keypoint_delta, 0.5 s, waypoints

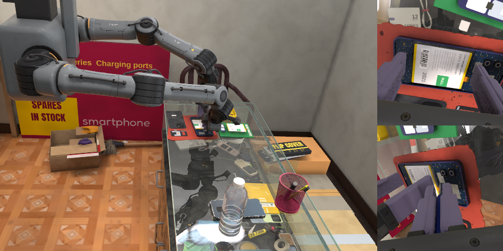R 147 715 1246, -13 75 65, 6 66 -75, 9. L 133 728 1333, 0 100 0, 19 0 -98, 88. Base. Camera 1723, 5 50 87, 100 -9 0

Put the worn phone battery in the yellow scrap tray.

R500492500500506492499494506 L500497500501500500499500500
